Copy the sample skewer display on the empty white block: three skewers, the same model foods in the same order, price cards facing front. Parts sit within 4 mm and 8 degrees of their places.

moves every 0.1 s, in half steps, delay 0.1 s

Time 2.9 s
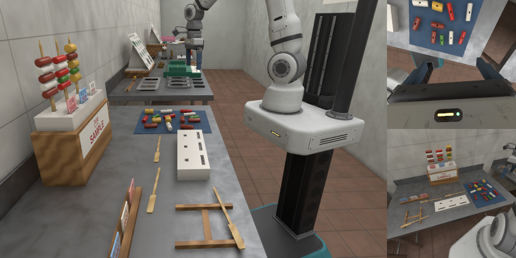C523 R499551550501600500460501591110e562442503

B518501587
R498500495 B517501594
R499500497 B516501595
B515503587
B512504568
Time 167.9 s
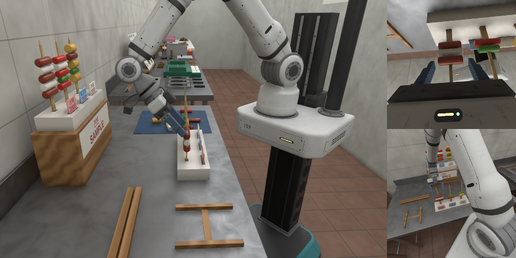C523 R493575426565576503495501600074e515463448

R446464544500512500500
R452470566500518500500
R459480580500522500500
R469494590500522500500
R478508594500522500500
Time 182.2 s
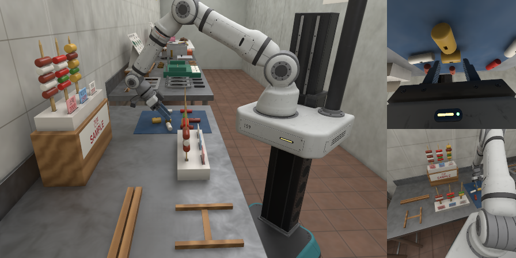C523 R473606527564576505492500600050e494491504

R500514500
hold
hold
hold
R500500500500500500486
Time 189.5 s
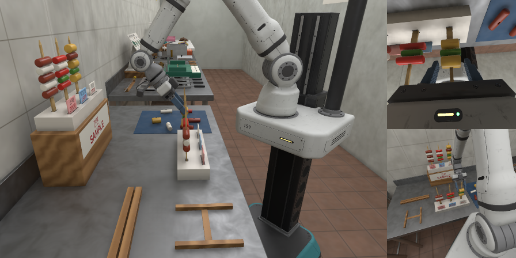C523 R493576472564576503495501600056e515459472

R437490520500496500500
R438510538500494500513
R451532558500490500500
R467550576502488501500
R484560586502486501500
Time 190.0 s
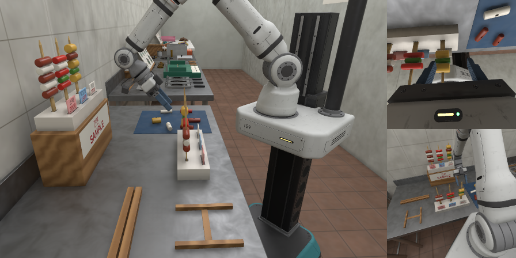C523 R478576480564576506490501600069e507466475

R495564592502486501505
R499566590502486501500
R500564586502486501500
R500562568500488500500
R501556551500492500500
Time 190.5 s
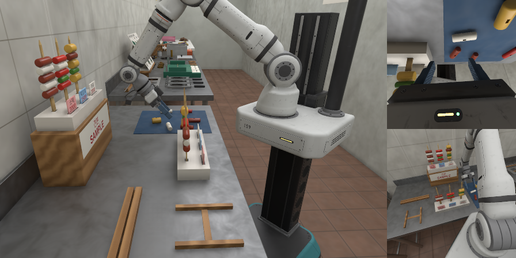C523 R476593503563576514478500598074e499477486

R501540528
R500524513502498501503
R500512503
hold
hold
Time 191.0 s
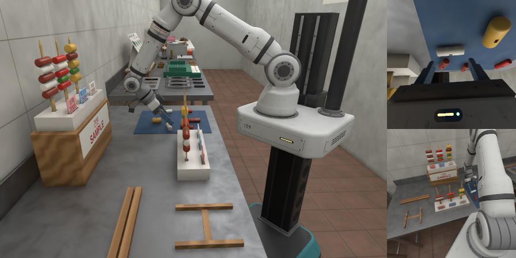C523 R476603511563576516474500597076e495484490

hold
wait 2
R500506500
R500512500499500502500
R500522500
R500526500
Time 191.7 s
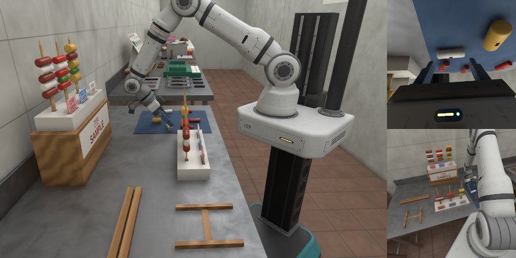C523 R476605511562577516474500597077e494484490

R500524500
R500516500
hold
R500502500
hold
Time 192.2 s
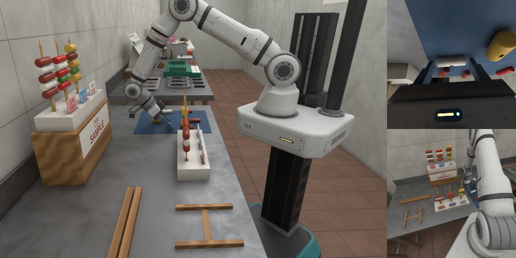C523 R476609510562577516474500597077e492488491

hold
R500500500500502500479
hold
R500500500500500500500
hold
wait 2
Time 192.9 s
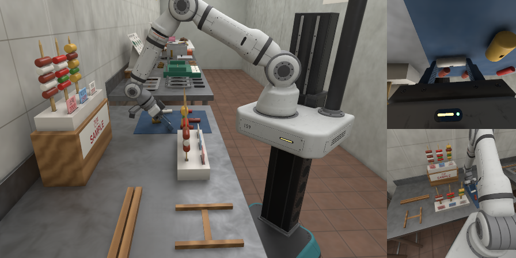C523 R476609510562577516475500597061e492488491

hold
R500498500500500500492
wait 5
R500490500500500500504
R501476498
R503456490
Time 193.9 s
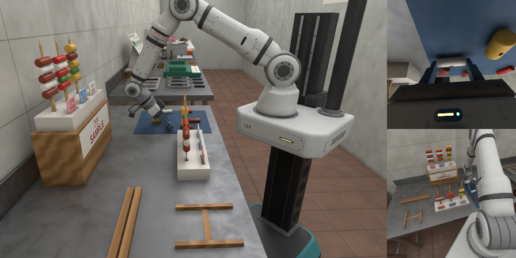C523 R476608510562577516475500597061e493487491

R504442475500502500500
R508436450500504500500
R509436429500504500500
R511438413500506500500
R515442405498506499500
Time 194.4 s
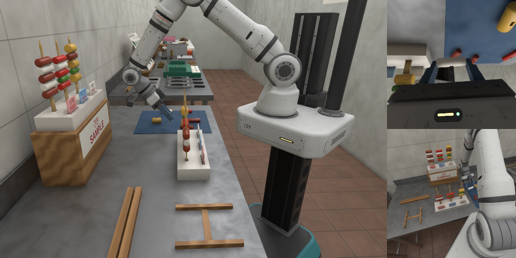C523 R478592498562577515477500597061e499476484

R514442403498506499500
R513442401498508499500
R514442400498508499500
R515444401498508499500
R514444403498508499500
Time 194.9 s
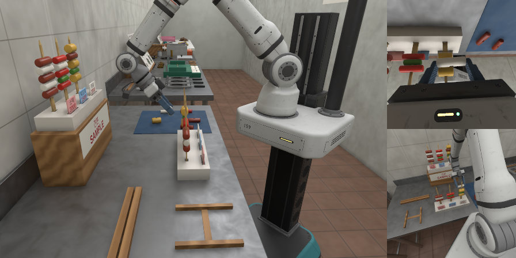C523 R481577472563577511483500598061e508465471

R514442403498508499500
R513442401498506499500
R513442401500506500500
R513444401500508500500
R514444403498508499500
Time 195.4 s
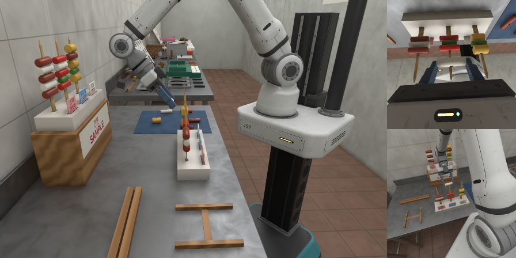C523 R485561446563577508488500599061e518458460

R512448409498506499500
R511454420498506499500
R507466442
R504478465
R503490482498502499500
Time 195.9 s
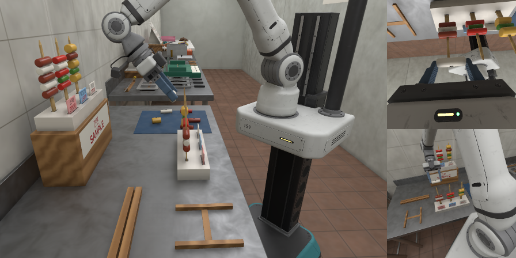C523 R488550425564577505493500600061e524455453

R501496496500502500500
hold
hold
R507500500
R517502501
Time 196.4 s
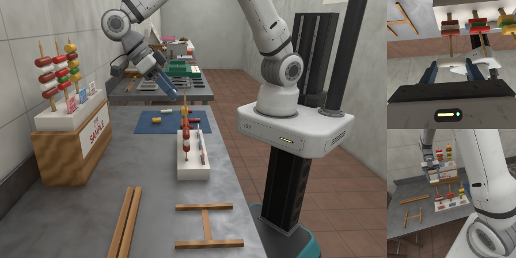C523 R488549424564577504494500600061e524455452

R529502502501500498500
R538502504
R535502504500500497500
R528506503
R514510501
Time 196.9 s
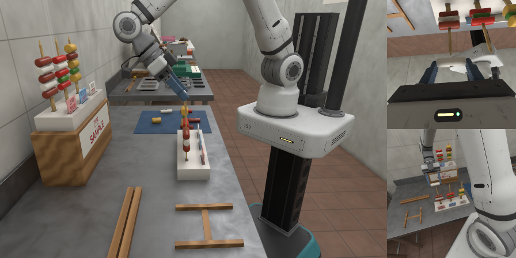C523 R496550425565576504494500600061e528452453

R506514499
R501520498
R500526500
R502538501
R504550501500502503500
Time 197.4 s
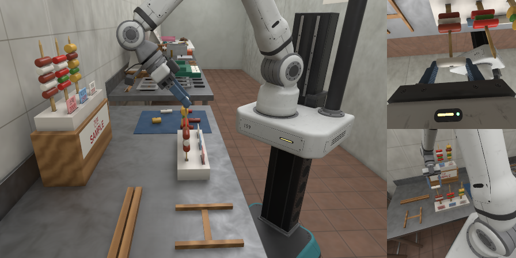C523 R497555425565576504494500600061e527453452

R507558500499502504500
R509562502499500504500
R507558500
R504546501500500503500
R502528501500500503500
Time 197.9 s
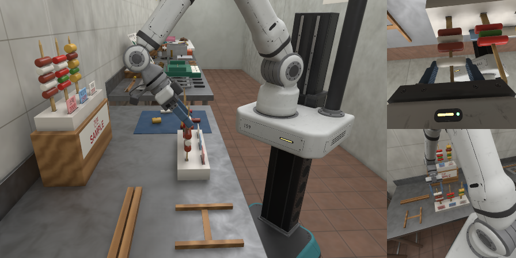C523 R499571425563577504494500600061e522458449

R502514501
hold
hold
hold
R500500500500500500515
hold
